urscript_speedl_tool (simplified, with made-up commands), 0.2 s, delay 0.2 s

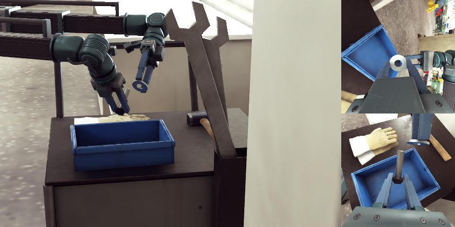R -142 479 1533, 21 80 56, 94 -1 -34, 27. L -84 422 1599, -19 56 -80, -19 -82 -53, 43. Camera 1314, 0 31 95, 100 0 0

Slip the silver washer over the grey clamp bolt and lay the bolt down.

right: speedl(in_tool([0.000, 0.000, 0.000, 0.00, 0.00, 0.00]), a=5)
right: rq_move(255)
left: speedl(in_tool([-0.049, 0.005, -0.001, -0.01, 0.05, -0.02]), a=5)
left: rq_move(149)
